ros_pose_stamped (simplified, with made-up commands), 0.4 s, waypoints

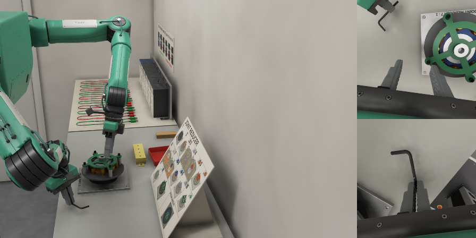R 306 -149 33, 17 11 -98, -68 -71 -19, 4. L 438 -24 163, -17 -23 -96, 8 97 -24, 50. Base. Camera 609 -1414 843, 6 93 -37, 100 -6 1
right_pose: {position: {x: 0.3062, y: -0.1486, z: 0.0335}, orientation: {x: -0.923, y: 0.371, z: -0.059, w: 0.081}}
right_gripper: {position: 0.0040}
left_pose: {position: {x: 0.4379, y: -0.0240, z: 0.1631}, orientation: {x: -0.051, y: -0.989, z: 0.118, w: 0.079}}
left_gripper: {position: 0.0503}
base: {forward: 0.0000, left: 0.0000, turn_left: 0.000}

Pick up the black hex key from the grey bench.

right_pose: {position: {x: 0.3383, y: -0.1370, z: 0.0762}, orientation: {x: -0.957, y: 0.094, z: -0.244, w: 0.129}}
right_gripper: {position: 0.0003}
left_pose: {position: {x: 0.4357, y: -0.0386, z: 0.1814}, orientation: {x: 0.317, y: -0.918, z: 0.133, w: 0.196}}
base: {forward: -0.0001, left: 0.0001, turn_left: 0.000}
